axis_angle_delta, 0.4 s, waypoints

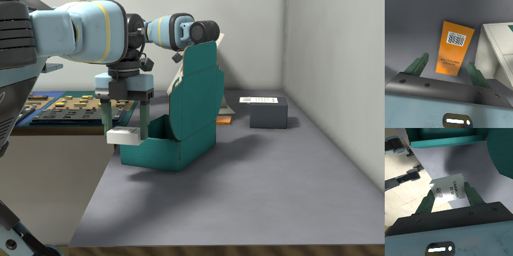R 453 -101 109, 0 -1 -100, 100 -4 0, 68. L 516 443 70, 0 1 -100, -7 100 1, 93. Base. Camera 799 -1056 383, -20 95 -26, 98 21 0

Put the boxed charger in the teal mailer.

right position: 2.8 15.0 0.3; rotation: 0.08 0.06 -1.00 6.1; gripper: 6.7
left position: 0.0 0.0 -0.1; rotation: -0.14 0.96 -0.24 0.1; gripper: 9.4
base: 0.0 0.0 0.0
